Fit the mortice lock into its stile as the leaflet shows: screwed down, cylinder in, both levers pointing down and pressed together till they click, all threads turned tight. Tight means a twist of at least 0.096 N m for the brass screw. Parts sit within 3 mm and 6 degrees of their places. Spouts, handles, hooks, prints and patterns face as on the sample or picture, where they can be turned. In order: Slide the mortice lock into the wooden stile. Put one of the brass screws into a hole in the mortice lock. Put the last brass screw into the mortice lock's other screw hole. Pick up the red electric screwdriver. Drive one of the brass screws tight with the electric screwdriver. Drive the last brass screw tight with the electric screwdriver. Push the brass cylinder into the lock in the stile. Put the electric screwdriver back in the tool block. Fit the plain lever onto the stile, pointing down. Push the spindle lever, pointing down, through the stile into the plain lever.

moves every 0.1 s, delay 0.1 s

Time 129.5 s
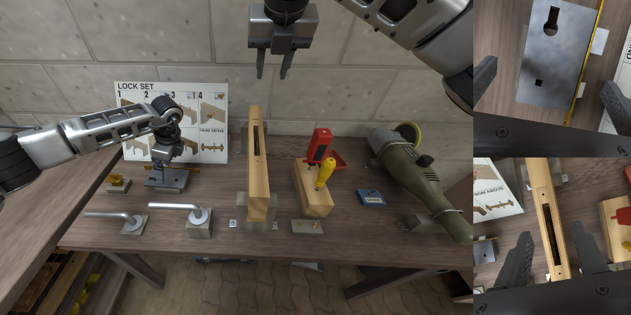C544 R521538358502591541600500496041e577517302 L444612352474597502508500600110e410550297 E502544

L495525501
L495522501
L496516501
L497509500
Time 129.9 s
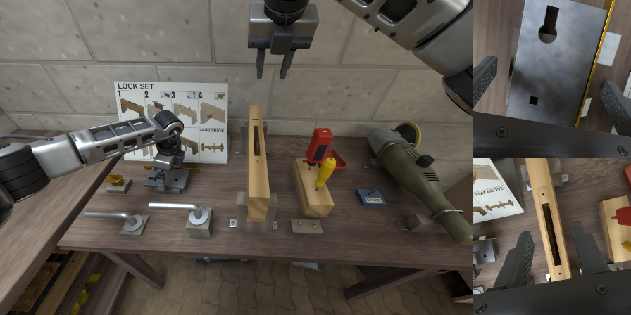C544 R521538358502591541600500496041e577517302 L442622352474597502509500600110e411554296 E502544

L499504500
hold
hold
L500500500500500500460
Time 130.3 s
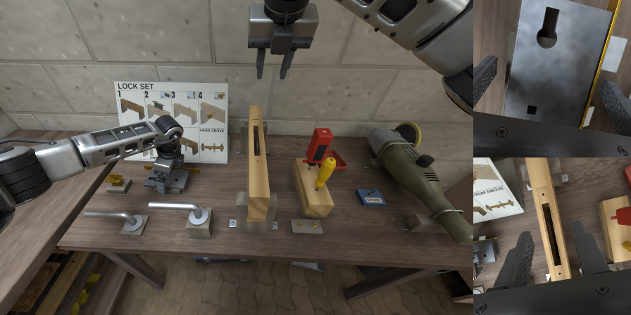C544 R521538358502591541600500496041e577517302 L442624352474597502509500600110e411554296 E502544

L500500500500500500460
L500500500500500500460
L500500500500500500490
L500500500500500500490
L500500500500500500490
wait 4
L500492500
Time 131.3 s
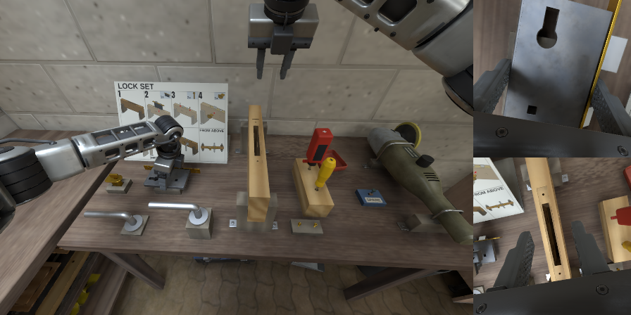C544 R521538358502591541600500496041e577517302 L442624352474597502509500600082e411554296 E502544

L501483500
L504474501502502498500e491486499
L508470501504504495500
L513471501507507492500
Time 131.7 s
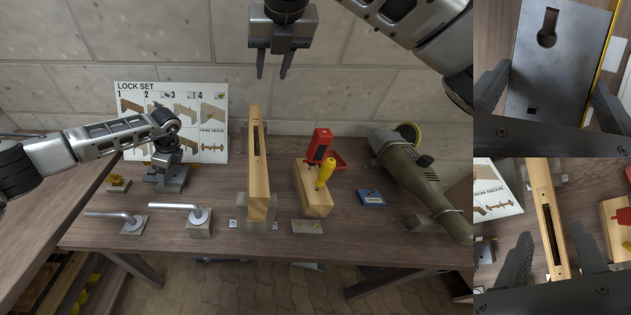C544 R521538358502591541600500496041e577517302 L443614352477597506512497599082e408550296 E502544

L517475501509509490500
L519477502510510489500
L520477502510511488500
L520477502510511488500
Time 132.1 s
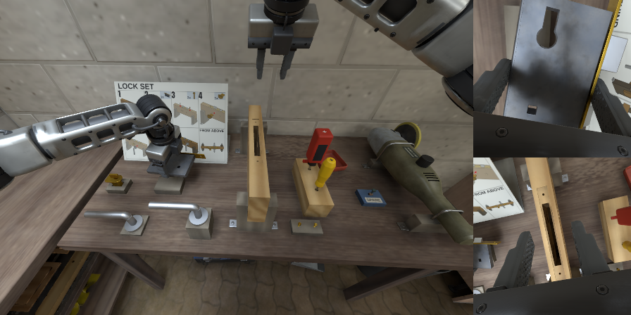C544 R521538358502591541600500496041e577517302 L451604353495598522524480595082e401547292 E502544

L520476501510511488500
L520476501510511488500
L520476501510511488500
L520476501510511488500
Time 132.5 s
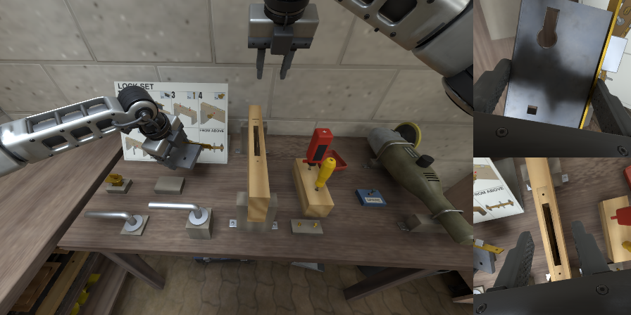C544 R521538358502591541600500496041e577517302 L460594354517592535534461586082e396546287 E502544

L520475501511510488500
L521475500511510488500
L520475500510511488500
L520475500510511488500
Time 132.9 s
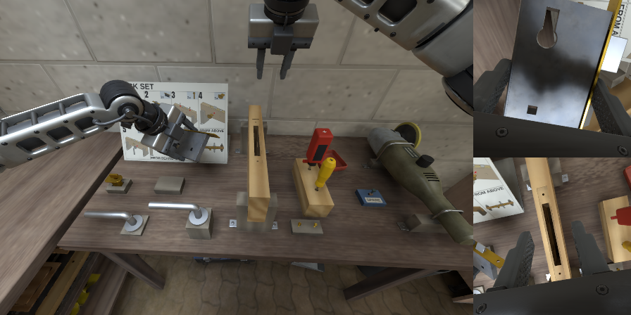C544 R521538358502591541600500496041e577517302 L468584354539581544538443572082e392547284 E502544

L521476500510511488500e494498494
L522478500510510489500
L523480500510510489500
L525482500511511488500
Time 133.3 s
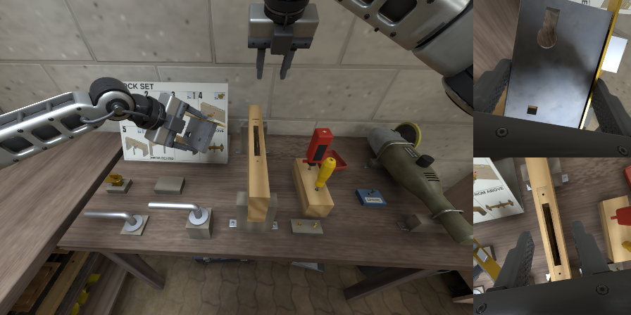C544 R521538358502591541600500496041e577517302 L478574354558566547537426557082e391547282 E502544

L526485500511511488500
L527487501510511488500
L528489501510511488500
L529490501510510488500
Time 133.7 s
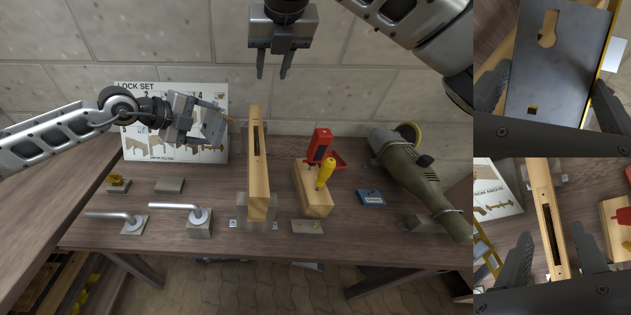C544 R521538358502591541600500496041e577517302 L490568354576547545531413538082e393552283 E502544

L529491500510510488500
L529491500511511488500
L529491500511511488500
L529491500511510488500
